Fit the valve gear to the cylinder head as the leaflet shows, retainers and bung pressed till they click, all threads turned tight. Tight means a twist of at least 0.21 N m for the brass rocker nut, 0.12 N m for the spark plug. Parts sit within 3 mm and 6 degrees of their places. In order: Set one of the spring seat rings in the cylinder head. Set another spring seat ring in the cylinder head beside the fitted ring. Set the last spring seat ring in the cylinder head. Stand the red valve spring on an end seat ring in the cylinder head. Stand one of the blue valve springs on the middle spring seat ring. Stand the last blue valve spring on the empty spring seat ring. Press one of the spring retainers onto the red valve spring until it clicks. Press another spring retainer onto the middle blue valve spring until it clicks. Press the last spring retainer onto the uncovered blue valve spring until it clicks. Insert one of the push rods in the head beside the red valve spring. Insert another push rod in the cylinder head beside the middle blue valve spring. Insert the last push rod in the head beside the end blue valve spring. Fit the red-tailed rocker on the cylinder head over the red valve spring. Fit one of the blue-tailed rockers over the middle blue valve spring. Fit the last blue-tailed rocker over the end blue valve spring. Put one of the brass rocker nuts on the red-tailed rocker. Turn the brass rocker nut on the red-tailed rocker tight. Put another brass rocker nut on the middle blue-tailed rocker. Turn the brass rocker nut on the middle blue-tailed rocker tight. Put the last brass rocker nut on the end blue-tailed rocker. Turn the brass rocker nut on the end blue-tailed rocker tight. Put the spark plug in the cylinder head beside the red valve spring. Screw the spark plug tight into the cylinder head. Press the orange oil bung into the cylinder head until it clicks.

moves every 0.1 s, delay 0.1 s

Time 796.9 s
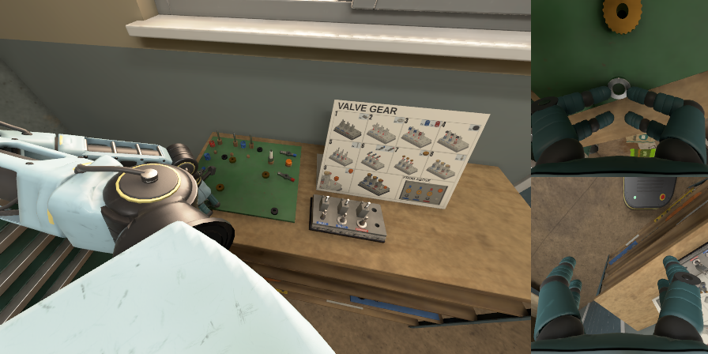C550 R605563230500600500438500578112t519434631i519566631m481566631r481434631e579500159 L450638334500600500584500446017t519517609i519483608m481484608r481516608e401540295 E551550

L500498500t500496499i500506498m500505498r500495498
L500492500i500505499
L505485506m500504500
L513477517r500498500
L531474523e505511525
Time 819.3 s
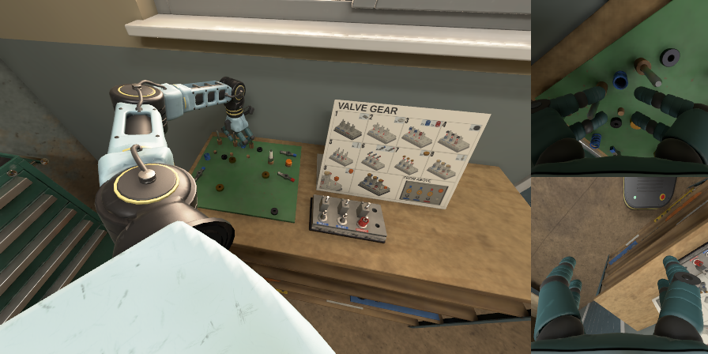C550 R605563230500600500438500578112t519434631i519566631m481566631r481434631e578500158 L475628405500600500573500432031t519524610i519477609m481477609r481523609e437554342 E551550

hold
L500505499
L501510498
L501512498
L501510498
L500507499
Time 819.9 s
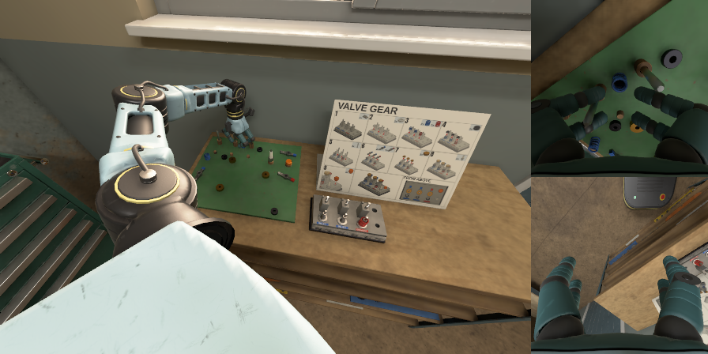C550 R605563230500600500438500578112t519434631i519566631m481566631r481434631e578500158 L476631405500600500573500432031t519524610i519477609m481477609r481523609e438555342 E551550

L500505499
L499503499
hold
hold
hold
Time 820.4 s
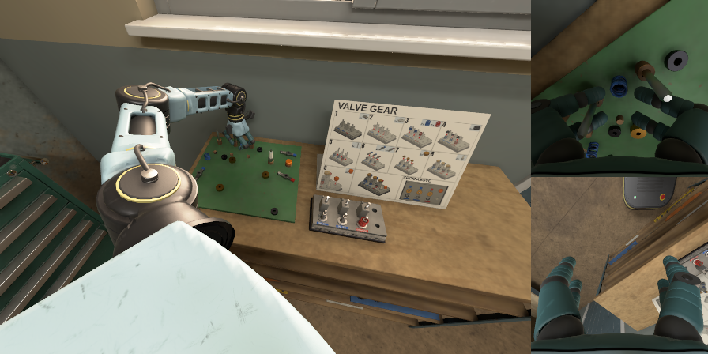C550 R605563230500600500438500578112t519434631i519566631m481566631r481434631e578500158 L476633405500600500573500432031t519524610i519477609m481477609r481523609e438555342 E551550

Lt500495499i500505500m500505500r500495500
hold
Lt500495500i500505500
Lt500495500i500505500m500505500r500495500
Lt500495500i500505500m500505500r500495500
Lt500495500i500505500r500495500
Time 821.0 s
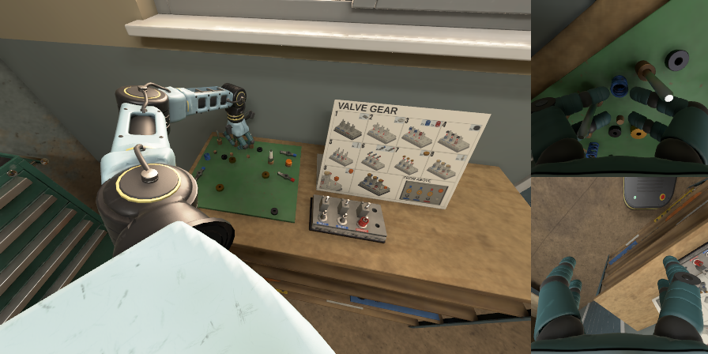C550 R605563230500600500438500578112t519434631i519566631m481566631r481434631e578500158 L475633405500600500573500432018t519517609i519483609m481483609r481518609e438555342 E551550

Lt500495500i500505500m500505500r500495500
Lt500501500i500499500m500505500r500495500
Lt500499500i500501500m500501500r500499500
Lt500498498i500504497m500502498r500498498
L500499499t500496498i500506497m500502498r500497498
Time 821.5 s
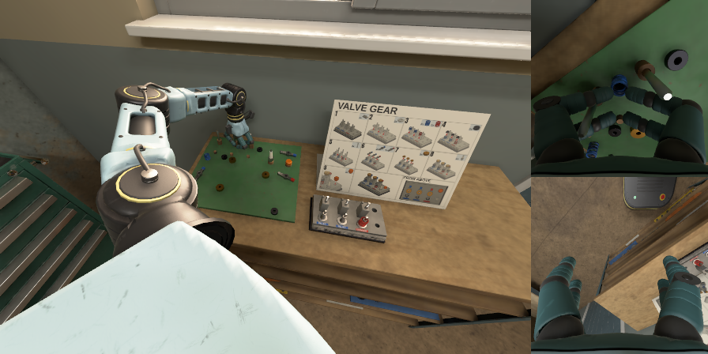C550 R605563230500600500438500578112t519434631i519566631m481566631r481434631e578500159 L476633405500600500573500432011t519514609i519486609m481488609r481512609e438555342 E551550

L500495499r500497498
L500488499i500505498
L500474499
L501460497
L508450489500499500500
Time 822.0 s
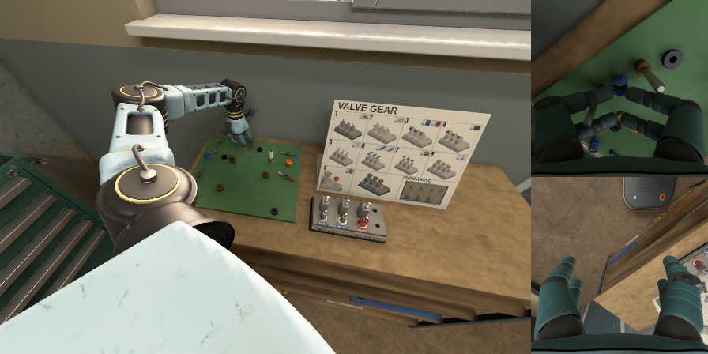C550 R605563230500600500438500578112t519434631i519566631m481566631r481434631e578500158 L476627405500600500573500432011t519513609i519486610m481490607r481509607e436554341 E551550

L516447480500497500500
L531457464500494500500
L544469450500491500500
L553481440499490500500
L557487435499489500500
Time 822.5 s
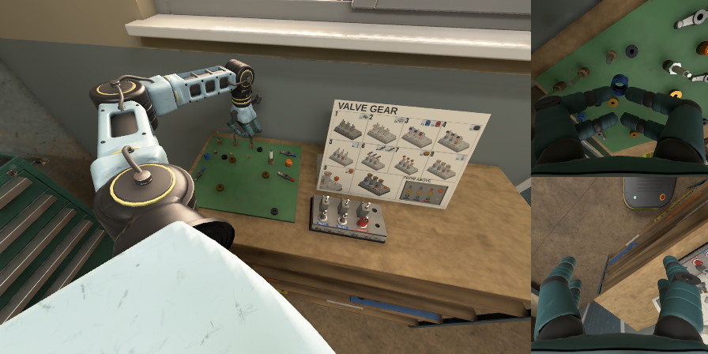C550 R605563230500600500438500578112t519434631i519566631m481566631r481434631e579500159 L488612392500600501578501438011t519513609i519486610m481490607r481509607e432551339 E551550

L559491432499489500500
L560492431499488499500
L560492430499488499500
L560492431499488499500e530503516
L560492431499489500500e538501518
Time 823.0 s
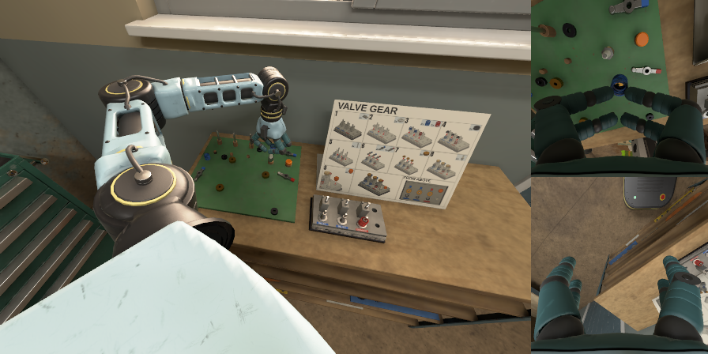C550 R605563230500600500438500578112t519434631i519566631m481566631r481434631e578500159 L511608365500600501587500451011t519513609i519486610m481490607r481509607e438552342 E551550

L560492431499489500500e547501518
L560492431499489500500t500497499i500506496
L559492431499488499500
L559492431499488499500
L559493431499488499500
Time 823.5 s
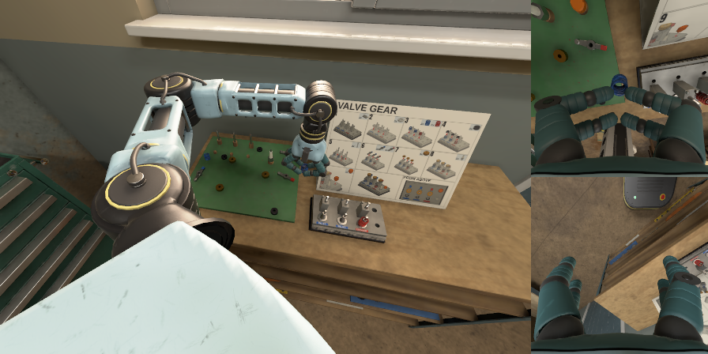C550 R605563230500600500438500578112t519434631i519566631m481566631r481434631e578500159 L532606342500600501593501464011t519513609i519486609m481490607r481509607e453552347 E551550

L559493431499489499500
L557494433499489499500
L548501443499491499500
L536509457500493499500
L521511473
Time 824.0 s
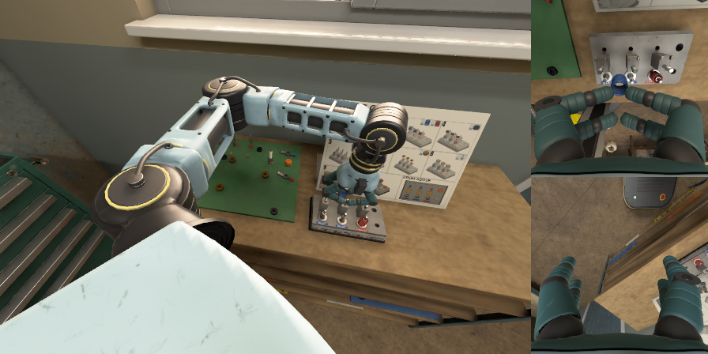C550 R604563230500600500438500578112t519434631i519566631m481566631r481434631e578500159 L553604317500600500597500477011t519513609i519486609m481490607r481509607e481554348 E551550

hold
hold
hold
hold
hold
hold
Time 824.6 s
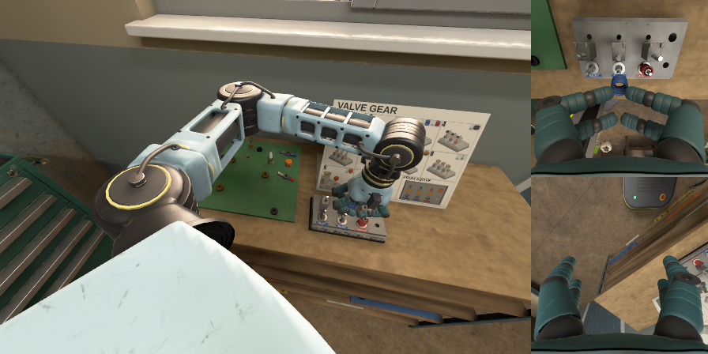C550 R604563230500600500438500578112t519434631i519566631m481566631r481434631e578500159 L557606312500600500598500480011t519513609i519486609m481490607r481509607e488555346 E551550

hold
L498500500
hold
L498500500
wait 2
L498512500
L498524499499500501500
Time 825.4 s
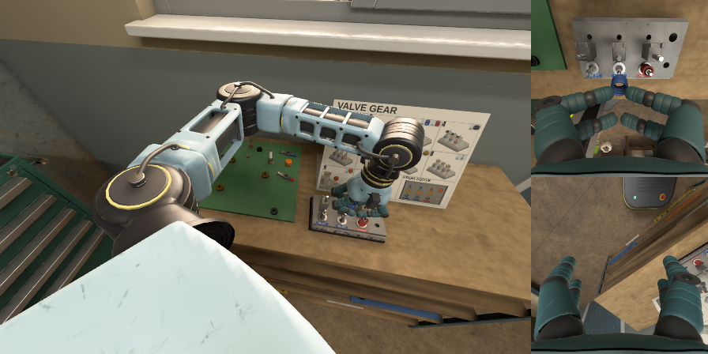C550 R604563230500600500438500578112t519434631i519566631m481566631r481434631e578500159 L557607312501600500598500480011t519513609i519486609m481490607r481509607e488555346 E551550

L498529499
L498528499
L499524499
L499522499
L499521500e501504499
